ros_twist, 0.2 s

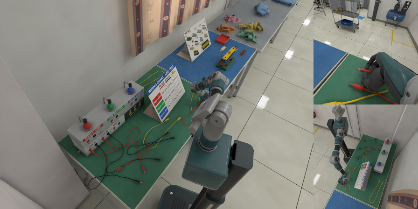R 66 -744 20, -10 -44 -89, -97 24 -1, 1, tips 18 35 106, 19 57 108, 7 45 63, -10 42 57, -22 41 51. Base. Camera 135 476 1249, 19 -62 -76, -94 -35 5

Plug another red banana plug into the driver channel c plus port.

twist: {linear: {x: 0.017, y: 0.007, z: 0.079}, angular: {x: -0.09, y: 0.01, z: 0.20}}
gripper: {position: 0.000}
thumb: {thumb_x: 0.000, thumb_y: 0.000, thumb_z: 0.000}
index: {index_x: 0.000, index_y: 0.000, index_z: 0.000}
middle: {middle_x: 0.000, middle_y: 0.000, middle_z: 0.000}
ring: {ring_x: 0.000, ring_y: 0.000, ring_z: 0.000}
little: {little_x: 0.000, little_y: 0.000, little_z: 0.000}
cmd_vel: {linear: {x: 0.000, y: 0.000}, angular: {z: 0.00}}
